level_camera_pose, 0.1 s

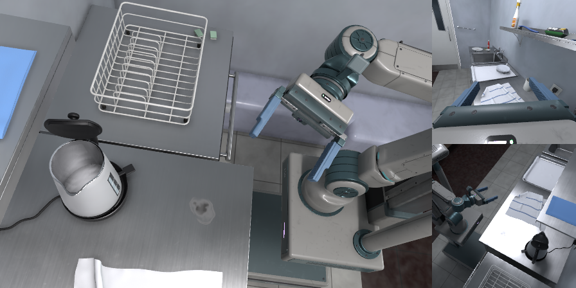R 178 451 225, -53 23 -82, -84 -24 48, 110. Camera 933, 13 88 45, 99 -14 0
R544613306447523418416476548110

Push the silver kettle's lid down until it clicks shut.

R544613306447523418416476548070
